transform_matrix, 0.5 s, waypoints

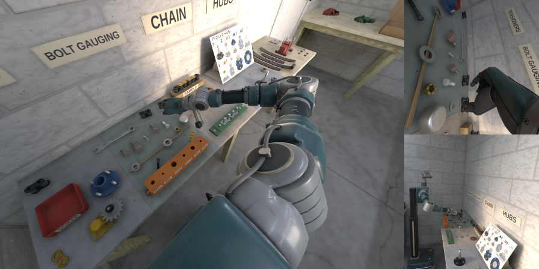R 565 -264 110, 60 -12 -79, 43 88 19, 26, tips 15 18 125, 15 75 125, 7 43 74, -10 40 66, -22 39 59. Base. Camera 105 -50 637, 40 -38 -84, -68 -73 0
matrix: -0.676 0.434 0.595 0.565 0.456 0.881 -0.124 -0.264 -0.578 0.188 -0.794 0.110; gripper: 0.026; thumb: 0.015 0.018 0.125; index: 0.015 0.075 0.125; middle: 0.007 0.043 0.074; ring: -0.010 0.040 0.066; little: -0.022 0.039 0.059
base: 0.000 0.000 0.000

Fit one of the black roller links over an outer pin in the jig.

matrix: -0.676 0.434 0.595 0.564 0.458 0.881 -0.122 -0.265 -0.577 0.190 -0.794 0.110; little: -0.021 0.039 0.059
base: -0.002 0.049 0.038
